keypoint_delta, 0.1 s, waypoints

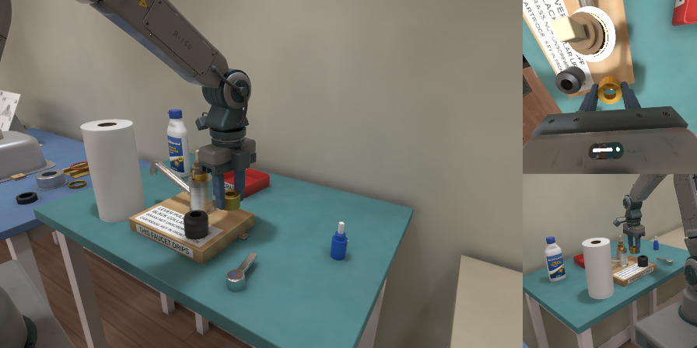R -63 302 594, -1 100 1, 68 0 74, 41. Camera 385, 0 38 92, 100 -1 0

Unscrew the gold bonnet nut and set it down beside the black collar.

R500534500505500509495500491
